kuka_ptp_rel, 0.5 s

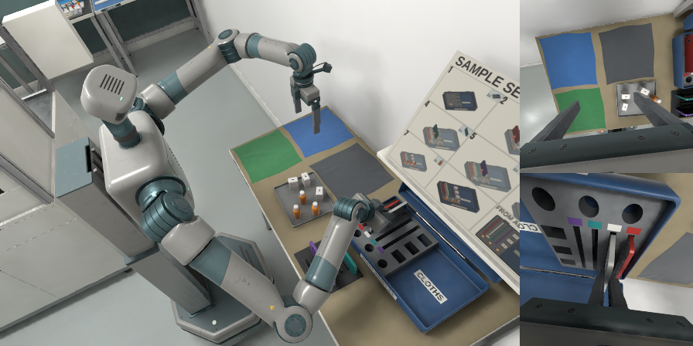R joints 30 45 -24 109 -144 75 28, 712 -374 94, 68 4 -73, -6 100 0, 9. L joints 99 17 -87 87 98 -96 71, 630 29 269, 0 0 -100, 0 -100 0, 128. Torso joints 706. Base. Camera 239 -775 1078, 13 63 -77, 90 -40 -18

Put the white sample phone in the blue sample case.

R: PTP_REL {A1 -1.03, A2 -0.26, A3 -0.21, A4 -0.72, A5 -0.76, A6 -1.45, A7 -0.16}
R: GRIP(0.0)
